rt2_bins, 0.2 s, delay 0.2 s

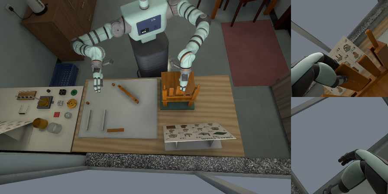R 521 -439 1275, 61 -28 -74, 74 -12 66, 72, tips 13 -3 104, 18 82 106, 4 81 105. L 637 21 1145, 0 0 -100, -94 35 0, 3, tips 14 -31 104, 18 -47 105, 4 -47 105. Base. Camera 979 -224 2007, -39 1 -92, 32 94 -12

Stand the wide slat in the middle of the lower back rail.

0 128 128 128 128 128 128 28 128 128 128 128 128 128 128 128 128 128 127 126 128 127 126 255 128 128 128 128 128 128 128 128 128 128 128 128
